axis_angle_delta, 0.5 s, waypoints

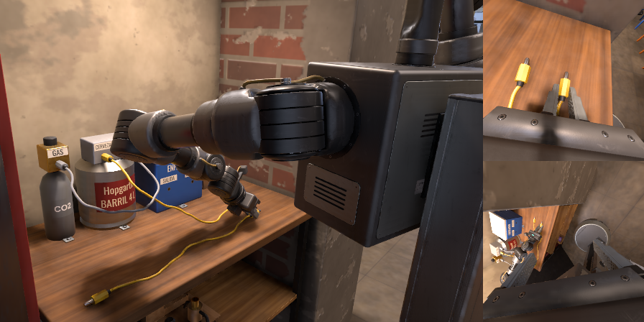R 252 -356 491, 27 28 -92, -59 -71 -39, 110. L 521 -16 16, 21 -67 -72, -95 -31 0, 18. Camera -338 617 534, 79 -53 -31, -55 -84 5

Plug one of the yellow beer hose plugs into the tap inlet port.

right position: 0.0 0.0 0.0
left position: 1.5 -0.2 5.7; rotation: -0.07 0.14 0.99 7.1; gripper: 0.0
